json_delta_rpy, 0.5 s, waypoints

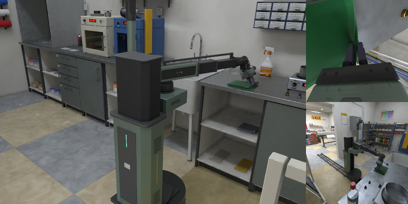R 742 -351 928, 2 -51 -86, -4 -86 51, 10. Base. Camera -1202 -900 1485, 74 57 -36, 62 -79 1

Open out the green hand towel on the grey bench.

{"arm": {"position": {"x": 1.0, "y": 34.8, "z": 52.2}, "rotation": {"roll": -24.3, "pitch": -1.0, "yaw": -0.2}, "grip": 0.08}, "base": {"forward": -0.1, "left": 0.1, "turn_left": 0.0}}
